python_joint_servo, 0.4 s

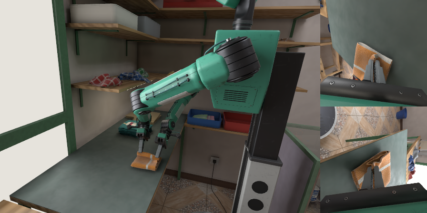R joints 45 36 -101 100 65 -15 60, 384 13 835, 3 78 -63, -2 63 78, 5. L joints 62 -8 -113 55 74 -102 -101, 489 10 844, -18 66 -73, 3 -74 -67, 4. Torso joints 823. Base. Camera 124 858 1387, 28 -92 -28, -95 -31 5
right.servo_j([0.777, 0.621, -1.763, 1.751, 1.138, -0.265, 1.053])
right.gripper.move(0.005)
left.servo_j([1.077, -0.148, -1.981, 0.955, 1.293, -1.786, -1.765])
left.gripper.move(0.004)
torso.move(0.823)
base.move(0.000, 0.000, 0.000)

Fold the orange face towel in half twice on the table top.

right.servo_j([0.816, 0.635, -1.837, 1.728, 1.272, -0.187, 0.936])
right.gripper.move(0.004)
left.servo_j([1.065, -0.171, -1.984, 0.918, 1.289, -1.781, -1.776])
